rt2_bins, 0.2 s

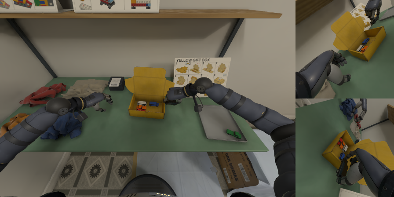R 545 -145 117, 37 -4 -93, 11 99 0, 46, tips 15 6 125, 15 88 126, 6 45 62, -10 42 56, -22 42 51. L 500 237 132, 27 -19 -94, -77 54 -33, 36, tips 15 -21 124, 21 -73 126, 4 -72 125, -12 -73 121, -28 -75 110. Base. Head 0 46. Camera 131 0 575, 70 0 -72, 0 -100 0

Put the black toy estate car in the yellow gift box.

0 131 166 126 128 127 127 174 128 128 128 128 128 128 128 128 128 128 128 128 128 128 128 128 128 128 128 128 128 159 128 128 128 128 128 128 128 128 128 128 128 128 128 128 128 128 128 128 128 128
